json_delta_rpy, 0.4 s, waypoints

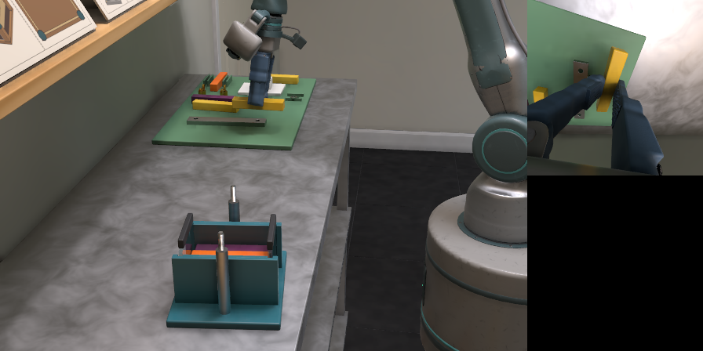R 555 -5 92, 8 19 -98, -25 95 17, 18. Base. Camera -118 1296 574, 41 -81 -41, -90 -44 -2

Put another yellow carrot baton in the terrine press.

{"arm": {"position": {"x": -57.7, "y": 137.7, "z": 39.1}, "rotation": {"roll": 0.1, "pitch": 1.4, "yaw": 1.9}, "grip": 0.12}}
